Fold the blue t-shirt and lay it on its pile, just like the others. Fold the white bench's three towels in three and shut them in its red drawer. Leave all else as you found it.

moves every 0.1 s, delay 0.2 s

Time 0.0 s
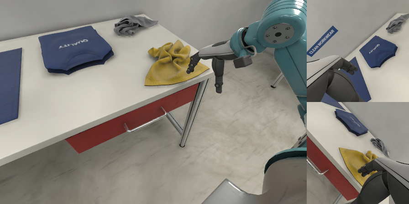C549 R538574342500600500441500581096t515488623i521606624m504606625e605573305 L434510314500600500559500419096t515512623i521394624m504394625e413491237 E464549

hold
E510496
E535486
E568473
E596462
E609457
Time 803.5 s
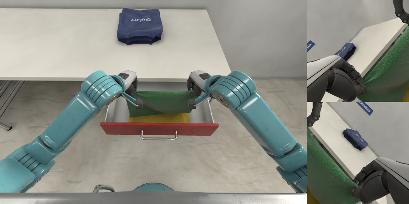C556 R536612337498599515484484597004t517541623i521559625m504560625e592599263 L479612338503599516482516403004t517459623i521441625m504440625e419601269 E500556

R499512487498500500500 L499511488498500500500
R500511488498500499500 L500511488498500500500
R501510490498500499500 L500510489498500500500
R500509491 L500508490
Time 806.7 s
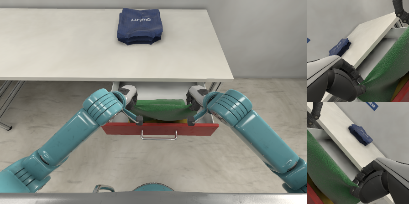C556 R536619329498599511484488598003t517541623i521559625m504559625e593601257 L479619330502599512482512402004t517459623i521441625m504441624e417604263 E500556

R501491509 L500491509502500499500
R501490510502500501500 L500490510502500499500
R500488512502500501500 L500489512502500500500e500494511
R500486514502500500500 L500487513502500500500e500493513
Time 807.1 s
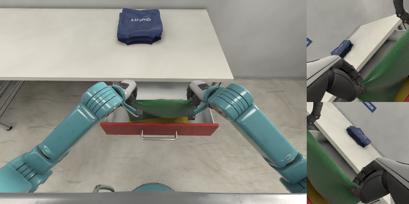C556 R536615333498599514484486598003t517541623i521559625m504559625e593600260 L479616334503599514482514403004t517459623i521441625m504441624e418603266 E500556

R500485515503500500500 L500485515503500499500
R500484516503500501500 L500484516503500499500
R500483517503500501500 L500483517503500500500
R501482518 L500483518503500500500
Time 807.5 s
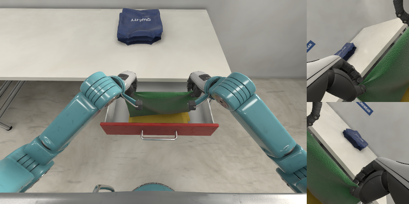C556 R536610339497599517484483597003t517541623i521559625m504559625e592599264 L479611339503599517482517403004t517459623i521441625m504440625e419601270 E500556

R501482519502500500500 L500483519
R500481520503500500500 L501482520502500499500
R500481520 L500481520503500499500
R501481520502500501500 L500481520
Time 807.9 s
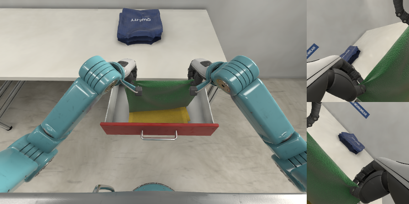C556 R536602347497598520484480597003t517541622i521559625m504559625e590596270 L479603347503598520482520404004t517459623i521441625m504440625e421597276 E500556

R501481519502500501500 L500481519502500500500
R500481518502500500500 L500481518502500500500
R500482517502500500500 L500482517502500500500
R500483517503500500500 L500483517502500499500
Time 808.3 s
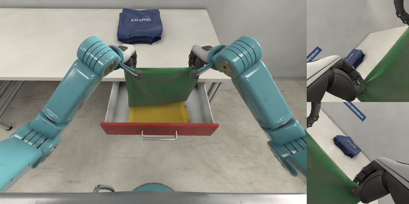C556 R536593356496597523484477596003t517541622i521559625m504559625e587591279 L479594357504597523482524404003t517459623i521441625m504440625e424592284 E500556

R500484516 L500484516502500499500
R500485513502500501500 L499484513502500500500
R500486510 L499485510502500500500
R500487507502500500500 L500487507502500500500
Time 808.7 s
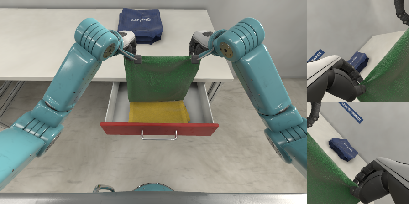C556 R536587362496597526484474595003t517541622i521559625m504559625e585588284 L479588363505597525482526405003t517459622i521441625m504440625e425589288 E500556

R500488504 L500488504
R500489503 L499489502
R499491502 L499489502
R499492501 L500490502
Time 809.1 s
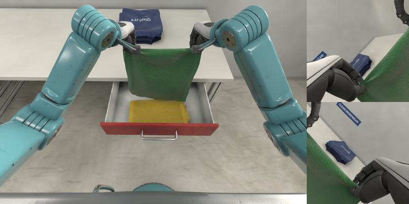C556 R536581365496596527485472595003t517541622i521559625m504559625e584585288 L479582366505596527482528405003t517459622i521441625m504440625e426585292 E500556

R500492501 L500492501
R500493500 L500493500
R500496500 L500495500
hold
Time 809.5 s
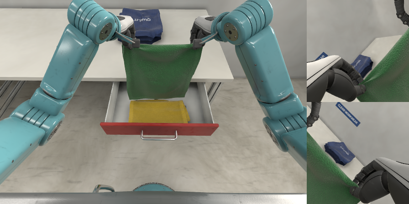C556 R536578365496596527485472595003t517541622i521559625m504559625e583583289 L479578366505596527482528406003t517459622i521441625m504440625e427583293 E500556

hold
hold
hold
hold
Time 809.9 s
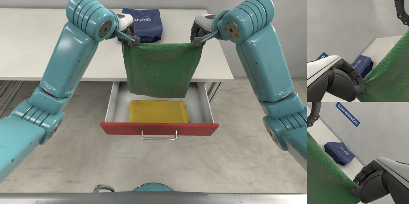C556 R536578366496596528485472595003t517541622i521559625m504559625e583583290 L479578366505596527482528406003t517459622i521441625m504440625e427583294 E500556

hold
hold
hold
hold
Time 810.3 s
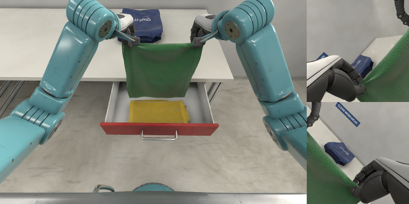C556 R536578366496596528485472595003t517541622i521559625m504559625e583583289 L479578366505596527482528406003t517459622i521441625m504440625e427583294 E500556

hold
hold
hold
hold
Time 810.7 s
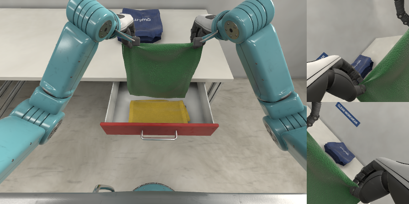C556 R536578366496596528485472595003t517541622i521559625m504559625e583583289 L479578366505596527482528406003t517459622i521441625m504440625e427583294 E500556

hold
hold
hold
hold
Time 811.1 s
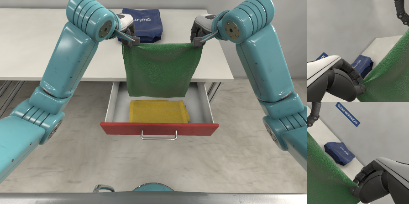C556 R536578366496596528485472595003t517541622i521559625m504559625e583583289 L479578366505596527482528406003t517459622i521441625m504440625e427583294 E500556

hold
hold
hold
hold
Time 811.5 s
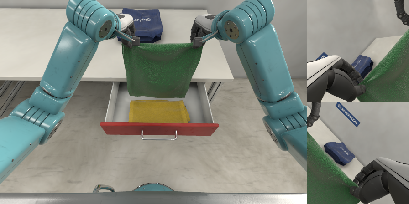C556 R536578366496596528485472595003t517541622i521559625m504559625e583583289 L479578366505596527482528406003t517459622i521441625m504440625e427583294 E500556

hold
hold
hold
hold
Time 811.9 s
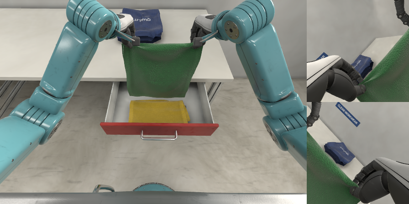C556 R536578366496596528485472595003t517541622i521559625m504559625e583583289 L479578366505596527482528406003t517459622i521441625m504440625e427583294 E500556

R500500499 L500501499
R500501498
R500502498 L500502498
R500502498 L500502497
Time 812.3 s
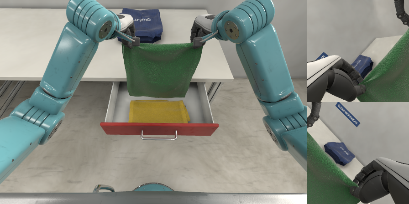C556 R536578365496596528485472595003t517541622i521559625m504559625e583583289 L479578366505596527482528406003t517459622i521441625m504440625e427583293 E500556

R500502497 L500503497
R500502497 L500503497
R501503497 L500504497
R501504497 L500505497
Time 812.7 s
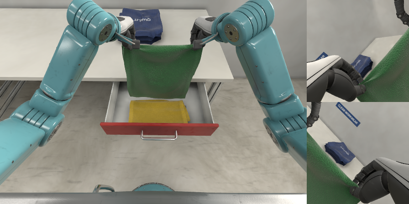C556 R536579364496596528485472595003t517541622i521559625m504559625e584584288 L479579365505596527482528406003t517459622i521441625m504440625e427584292 E500556

R500505497 L500506497
R500505497e505501497 L500506497
R500506497 L500507497
R500507497 L500508497
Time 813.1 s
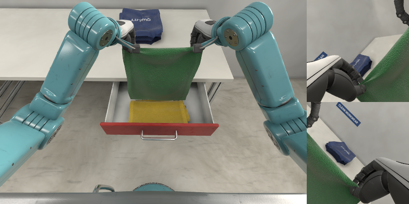C556 R536581363496596528485472595003t517541622i521559625m504559625e585585287 L479582363505596527482528406003t517459622i521441625m504440625e426586291 E500556

R500509497499500500500 L500509497
R500508496 L500509497
R500507495499500500500 L500508495499500500500
R500507494 L500507493
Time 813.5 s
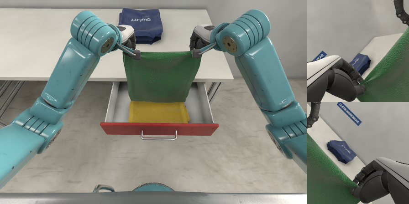C556 R536584362496596527485473595003t517541622i521559625m504559625e585586286 L479585362505596527482528406003t517459622i521441625m504440625e426587289 E500556

R500507493499500500500 L500506493499500500500
R500507493 L500506493499500500500
R500507493499500500500 L499507493
R500506493 L499506493499500500500
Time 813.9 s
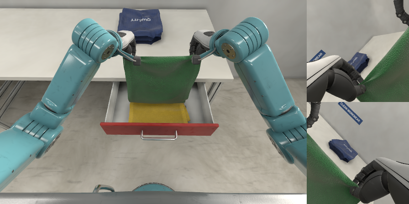C556 R536587359496596526485474595003t517541622i521559625m504559625e586588284 L479588360505596526482526405003t517459622i521441625m504440625e425589287 E500556

R500505494499500500500 L500505494
R500505494 L500505495e496501498
R500505495 L500505495
R500504496 L500503495499500500500
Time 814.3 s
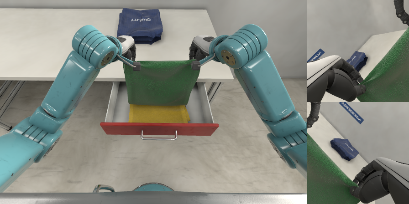C556 R536590356496597525485475596003t517541622i521559625m504559625e587590281 L479591357505597525482525405003t517459622i521441625m504440625e423591285 E500556

R500503496 L500503496
R500503496 L500503497
R500503497499500500500 L500502497
R500502498 L500502497
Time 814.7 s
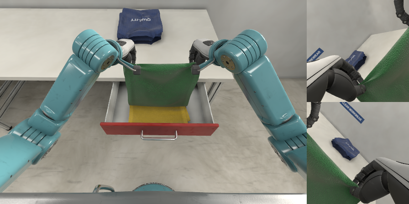C556 R536591354496597525485475596003t517541622i521559625m504559625e588591280 L479592355505597524482524405004t517459622i521441625m504440625e423592284 E500556

R500501498 L500502498
R500502497 L500502498
R500503497 L500502497
R500503497 L500503496
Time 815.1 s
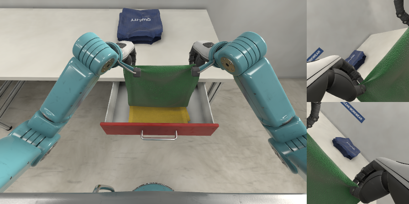C556 R536592353496597524485476596003t517541622i521559625m504559625e588591279 L479593354505597524482524405004t517459622i521441625m504440625e423592283 E500556

R500504496499500499500 L500504496499500501500
R500505495 L500505495
R500506494499500500500 L500506494499500500500
R500506492 L500506493499500500500
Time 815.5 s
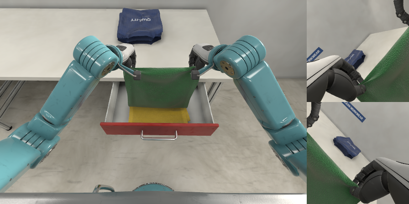C556 R536594352497597523484477596003t517541622i521559625m504559625e588592278 L479594352504597523482524404004t517459622i521441625m504440625e422593282 E500556

R500507491499500500500 L500507492
R500510491 L500509490499500500500
R500511490498500500500 L499511489498500500500
R500512488 L499512488
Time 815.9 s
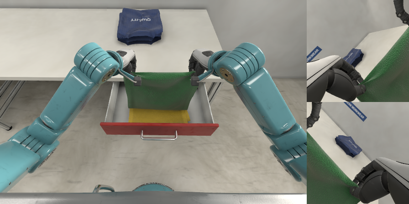C556 R535597348496598522484478596003t517541622i521559625m504559625e589594274 L479598348504597522482522404004t517459623i521441625m504440625e421595279 E500556

R500513487498500499500 L500512488498500501500
R500514486498500499500 L500514487498500501500
R500514486497500500500 L500514486498500500500
R500514486497500500500 L500514486497500500500
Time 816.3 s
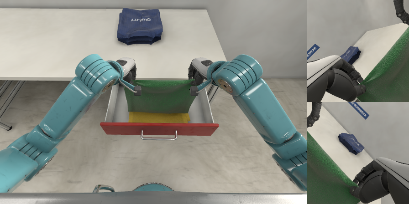C556 R536602343497598520484480597003t517541622i521559625m504559625e590596271 L478602344503598519482520404004t517459623i521441625m504440625e420597276 E500556

R500514486 L500514486497500501500
R500515487498500499500 L500514487497500501500
R500514487497500499500 L500514487
R499513488497500500500 L499513488498500500500
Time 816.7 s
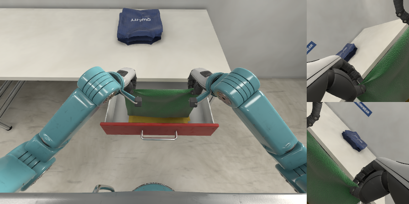C556 R535608337497599516484483597003t517541622i521559625m504559625e591598266 L478608338503599516482516403004t517459623i521441625m504440625e419600272 E500556

R499512489498500500500 L499512489498500500500
R500510491498500500500 L500510491498500500500
R500509492 L500508492
R500508493499500500500 L500507493499500501500
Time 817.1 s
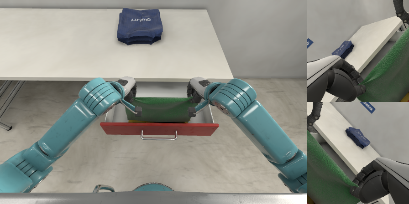C556 R535614332498599513484487598003t517541622i521559625m504559625e592600261 L478614333502599513482513403004t517459623i521441625m504440624e418602267 E500556

R500507494499500499500 L500507494499500501500
R500505495 L500506495499500500500
R500505496499499500500 L500505496499500500500
R500504496 L500504496
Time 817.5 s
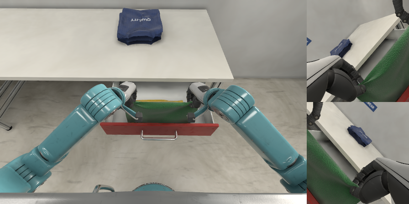C556 R535617329498599511484489598003t517541623i521559625m504559625e593600258 L478617330502599511482512402004t517459623i521441625m504440624e417603264 E500556

R501502498499500500500
hold
hold
hold
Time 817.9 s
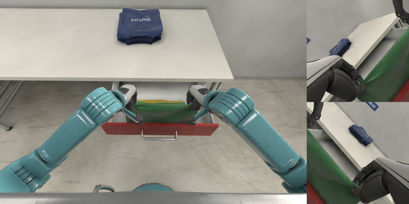C556 R535618328498599510484490598003t517541623i521559625m504559625e593601257 L478618329502599511482511402004t517459623i521441625m504440624e417604263 E500556

R500500500
hold
hold
hold
hold
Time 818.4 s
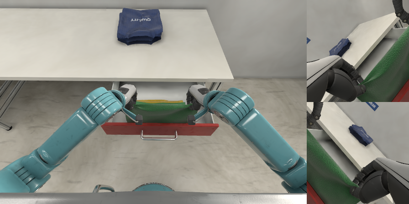C556 R535618328498599510484490598003t517541623i521559625m504559625e593601257 L478618329502599511482511402004t517459623i521441625m504440624e417604263 E500556

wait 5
R500501500 L500501500
R500503500 L500502500
R500504500 L500503500
R500504500 L500504500
R500504500 L499504500
